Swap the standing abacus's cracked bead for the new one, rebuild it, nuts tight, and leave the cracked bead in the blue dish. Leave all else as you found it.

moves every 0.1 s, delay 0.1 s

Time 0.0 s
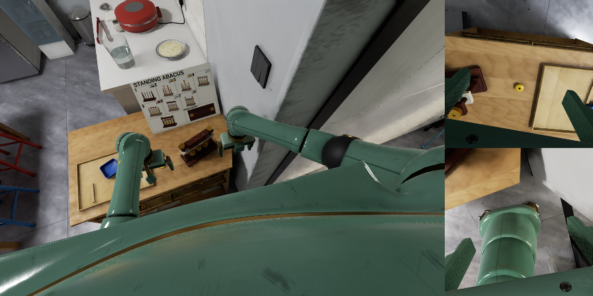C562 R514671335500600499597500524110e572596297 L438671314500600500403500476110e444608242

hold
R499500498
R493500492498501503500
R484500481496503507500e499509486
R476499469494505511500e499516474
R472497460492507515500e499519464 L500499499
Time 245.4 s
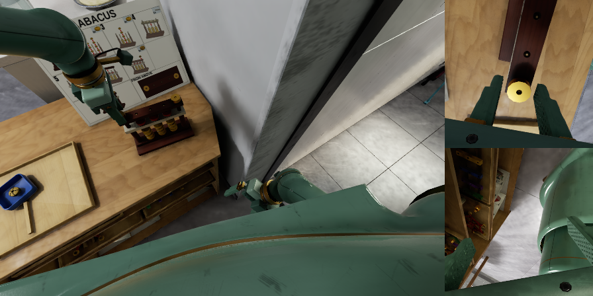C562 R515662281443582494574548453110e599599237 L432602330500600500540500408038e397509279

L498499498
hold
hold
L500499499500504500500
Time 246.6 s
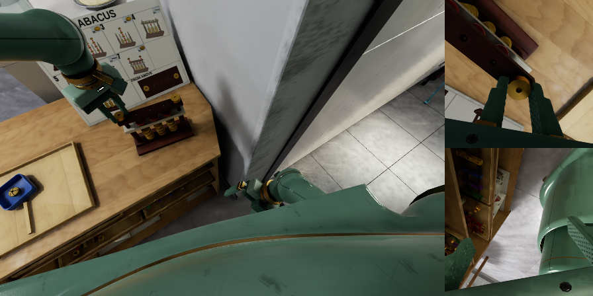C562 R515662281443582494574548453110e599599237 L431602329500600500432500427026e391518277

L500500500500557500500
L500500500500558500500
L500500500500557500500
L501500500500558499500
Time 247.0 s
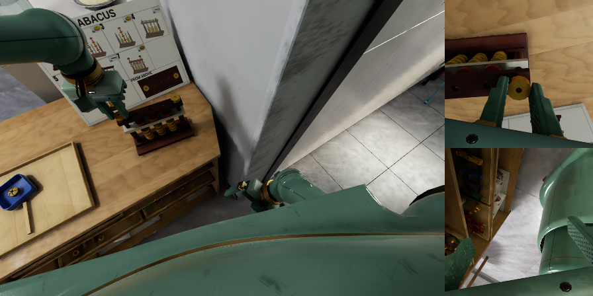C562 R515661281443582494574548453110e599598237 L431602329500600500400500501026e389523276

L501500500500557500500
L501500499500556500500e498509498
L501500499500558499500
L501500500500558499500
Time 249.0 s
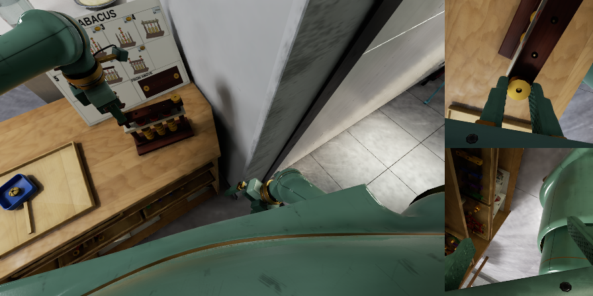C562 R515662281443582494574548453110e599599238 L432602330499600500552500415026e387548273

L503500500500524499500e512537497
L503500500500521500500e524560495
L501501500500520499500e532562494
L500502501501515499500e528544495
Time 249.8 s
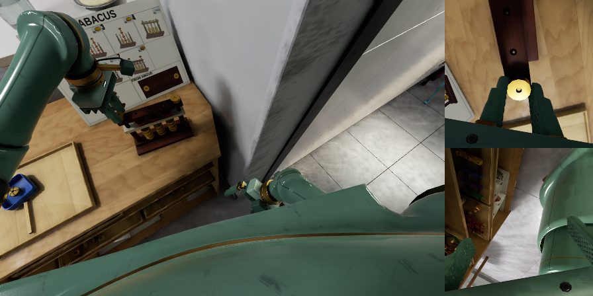C562 R515662281443582494574548453110e599599238 L431603330500600500502500400026e399572270

L503500499500500500514
L503500499500500500512
hold
hold
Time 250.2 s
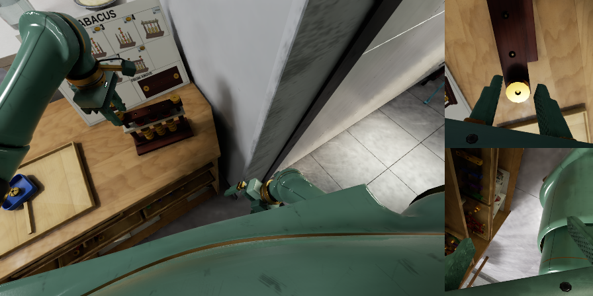C562 R515662281443582494574548453110e599599238 L432603330500600500502500400038e399572270

L500500500500487500500
L500500500500465500500
L500499500500449500500e491490501
L499499500500443500500
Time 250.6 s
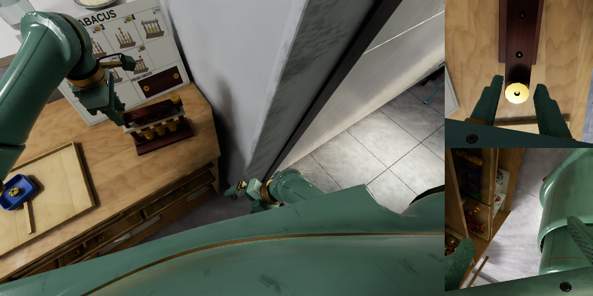C562 R515662281443582494574548453110e599599238 L432603330500600500533500406038e397571270

L500499499500443500500
L500499500500443500500e492488500
L500499500501443500500
L500499500500443500500
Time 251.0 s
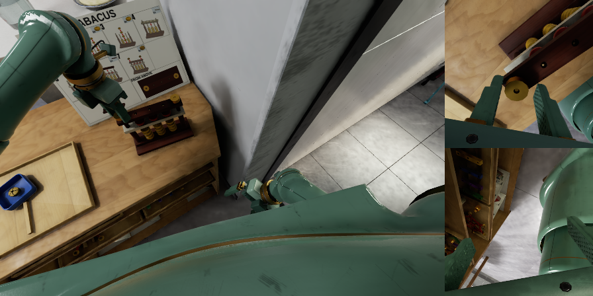C562 R515662281443582494574548453110e599599237 L432603330500600500592500462038e394565271

L499499499500443500500
L500499499500443500500e494490500
L500499499500443500500
L500500500500443500500
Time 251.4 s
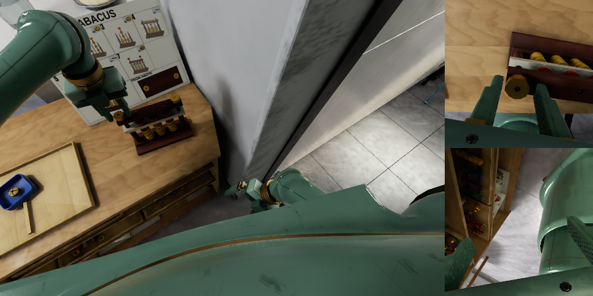C562 R515661281443582494574548453110e599598237 L432602330500600500591500542038e391560271

L500499500500443500500
L500500500500443500500
L499499499500442500500
L499499499500442500500e497492500
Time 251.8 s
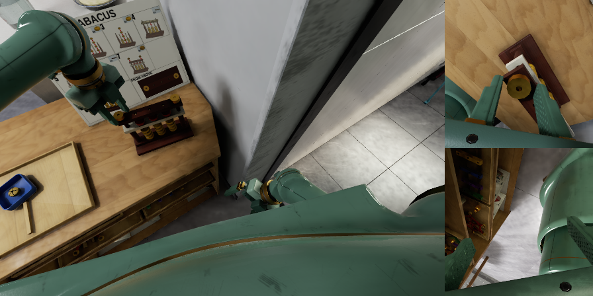C562 R515661281443582494574548453110e599598237 L432602330500600500529500596038e389555272

L500499500500443500500
L501500500500443499500
L500499500500443500500
L500499499500443500500
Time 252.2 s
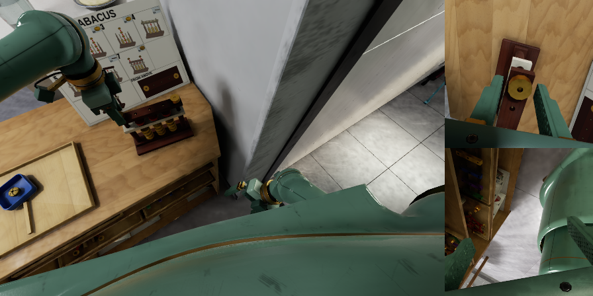C562 R515662281443582494574548453110e599599237 L432603330500600500449500586038e387551272

L499499499500443500500
L499500499500443500500
L500500500500442499500
L501499500500442499500
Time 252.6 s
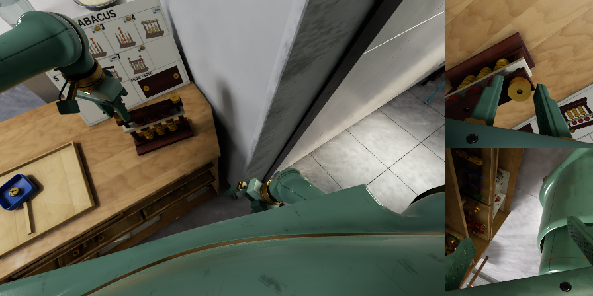C562 R515662281443582494574548453110e599599237 L431603329500600500402500520038e386546272

L500499500500443500500
L500499499500442500500
L500499499500443499500e500493501
L500499500500444499500
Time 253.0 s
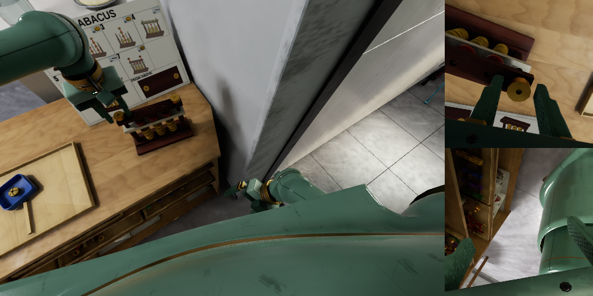C562 R515662281443582494574548453110e599599237 L431602329500600501419500441038e386541273

L500500500499443500500
L500500500499443500500
L500499500500450500500
L500499499501464500500
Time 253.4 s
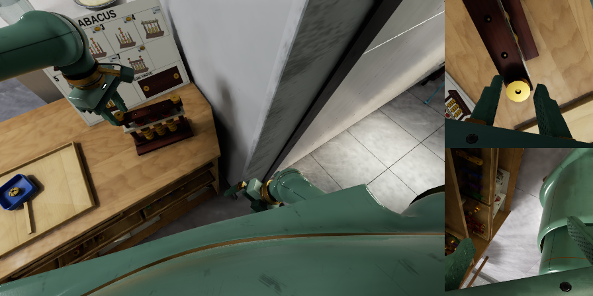C562 R515662281443582494574548453110e599599237 L431603330500600500488500401038e386538274

L502500499500475500500e503474504
L503500499500479499500e513446511
L501499500500479500500e524429513
L498498500500481500500e528438511
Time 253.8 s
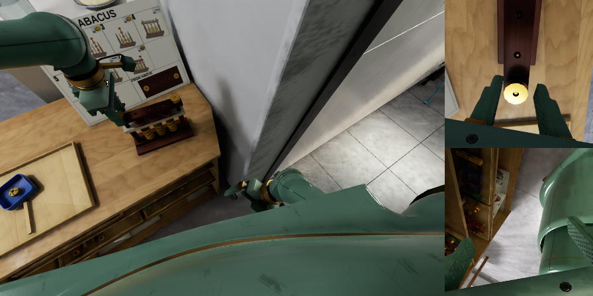C562 R515662281443582494574548453110e599599237 L432603329500600500526500403038e388526276

L497498500500488500500
Le507489501
L499501499
hold
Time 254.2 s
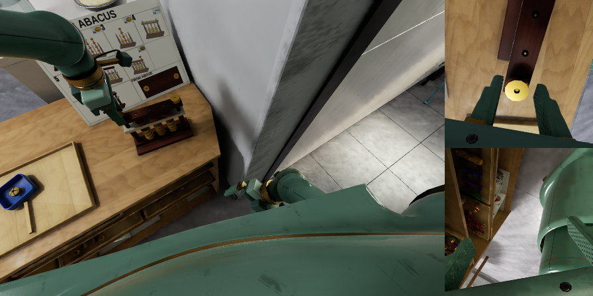C562 R515662281443582494574548453110e599598238 L431603329500600500540500408038e396509279

hold
L499499500
L498499500500500500462
hold
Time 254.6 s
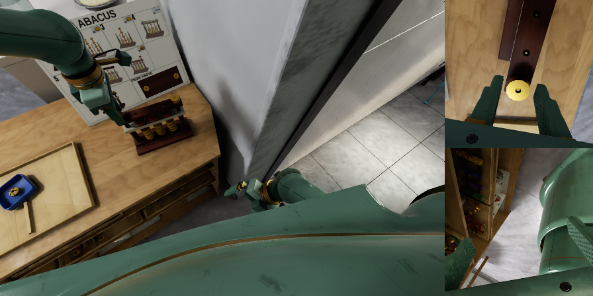C562 R515662281443582494574548453110e599599238 L431602330500600500540500408038e396509279

hold
hold
L500499500500505500500
L500500500500525500500
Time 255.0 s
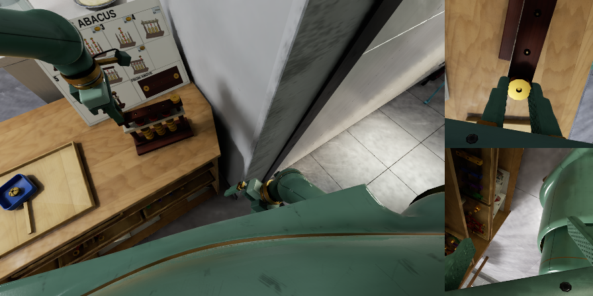C562 R515662281443582494574548453110e599599238 L431602330500600500539500408024e396509279

L500500500500546500500
L500500500500556500500
L501500500501557500500
L501500500501557500500
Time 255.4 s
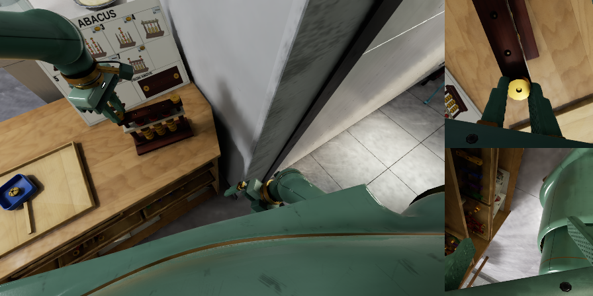C562 R515662281443582494574548453110e599599238 L431602330500600500475500403024e393514278

L501500500501557500500
L501500500500557500500
L501500499500557500500e495510497
L501500499500557500500
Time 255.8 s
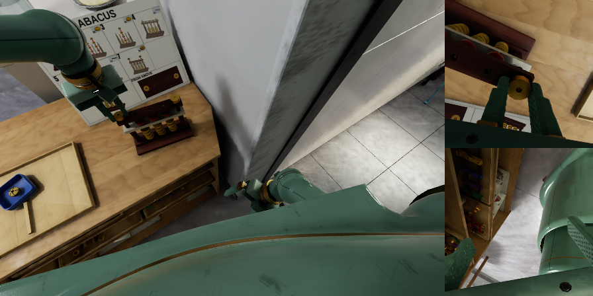C562 R515662281443582494574548453110e599599238 L431603330500600500412500453024e390520277

L501500499500557500500
L501500500500557500500
L501500500500557500500
L501500500501558499500
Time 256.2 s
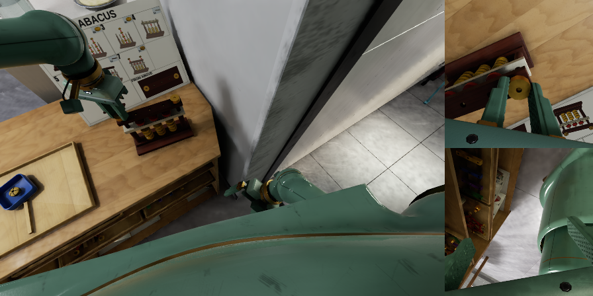C562 R515662281443582494574548453110e599599238 L431603330500600500406500533024e388525276

L501500500500558499500
L501500500500557500500
L501500500500557500500
L501500500500558500500e498509498
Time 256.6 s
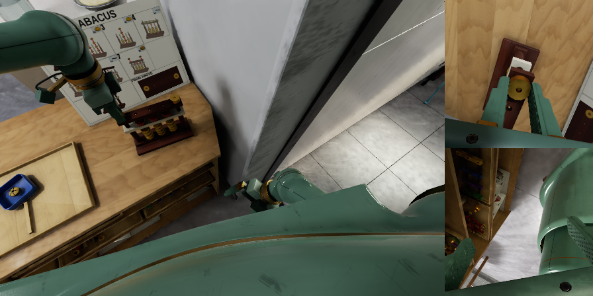C562 R515662281443582494574548453110e599599238 L431603330500600500462500592024e387531275

L501500500500557500500
L501500500500558500500
L501500500501558500500
L502500500500558499500
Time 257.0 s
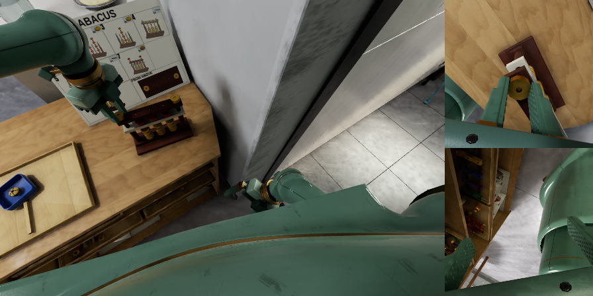C562 R515662281443582494574548453110e599599238 L431603330500600500542500591024e387535274

L502500499500557500500
L502500499501556499500
L502500500500557499500
L502500500500558500500
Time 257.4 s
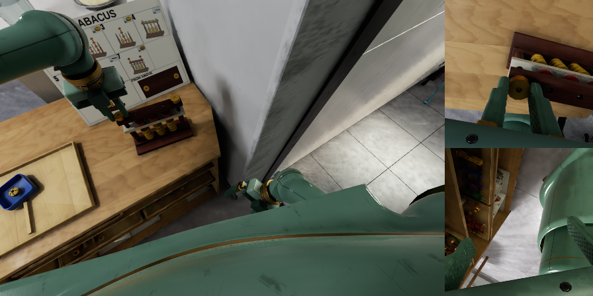C562 R515662281443582494574548453110e599599237 L431603330500600500595500530024e386540273

L502500500501558499500e500508499
L502500500500557499500
L503500500500558499500
L503500499500558499500
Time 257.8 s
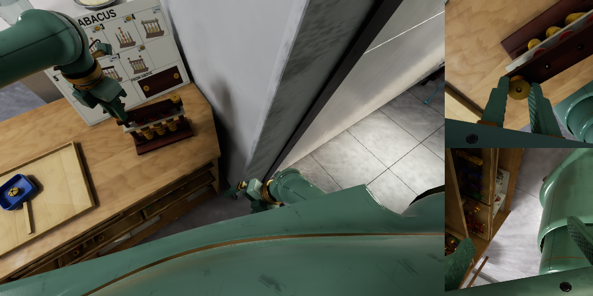C562 R515661281443582494574548453110e599598237 L431602330499600500586500450024e387544273

L503501499500554499500
L502500500500541500500
L503500500500529500500e504514499
L503500500500521500500e512539496
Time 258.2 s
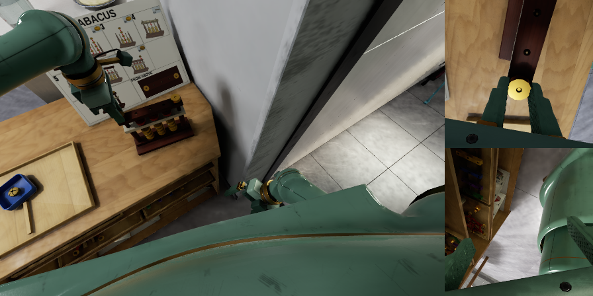C562 R515661281443582494574548453110e599599237 L432602330500600500535500406024e387548273

L503500500500519499500e523560494
L501501500500519499500e531562493
L500502500500516499500e528545495
L501502500501509499500
